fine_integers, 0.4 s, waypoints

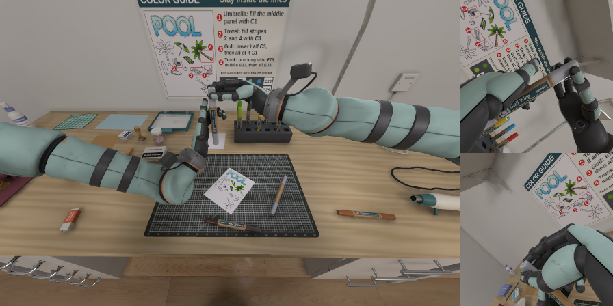R 593 34 300, -19 98 0, 98 19 0, 7, tips 12 28 104, 20 47 105, 5 47 105. L 593 2 242, 18 -88 44, -96 -26 -13, 0, tips 54 -80 67, 19 -58 82, 4 -59 87. Base. Head 0 23. Camera 276 0 431, 72 0 -69, 0 -100 0
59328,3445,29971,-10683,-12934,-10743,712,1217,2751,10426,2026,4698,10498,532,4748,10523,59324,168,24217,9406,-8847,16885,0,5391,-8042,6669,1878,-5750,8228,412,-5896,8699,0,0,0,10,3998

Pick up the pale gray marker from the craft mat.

59321,3477,29981,-10686,-12937,-10742,0,1437,4325,9905,1876,3992,10253,450,4003,10170,59011,-649,24174,9408,-8852,16875,0,5371,-8046,6677,1865,-5806,8284,411,-5895,8693,2,13,2,15,4001
